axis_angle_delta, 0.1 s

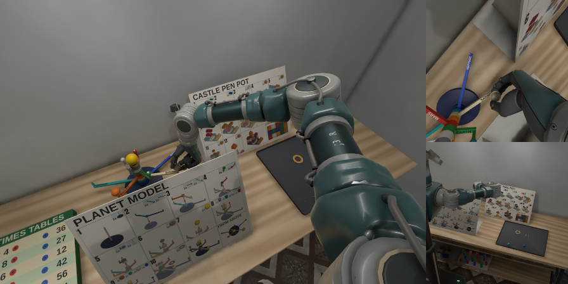R 547 -81 89, -7 70 -71, 6 -71 -70, 14, tips 14 31 124, 24 59 125, 6 61 124, -10 43 56, -22 42 51. Base. Head -24 50. Camera 124 -35 706, 59 -26 -77, -41 -91 0

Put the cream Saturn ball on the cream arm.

position: 0.0 0.0 -0.1; rotation: -0.81 0.58 -0.06 0.1; gripper: 0.0; thumb: 0.2 1.4 -0.4; index: -0.1 -0.5 -0.2; middle: 0.0 -0.3 -0.1; ring: 0.0 0.0 0.0; little: 0.1 0.0 0.1
base: 0.0 0.0 0.0
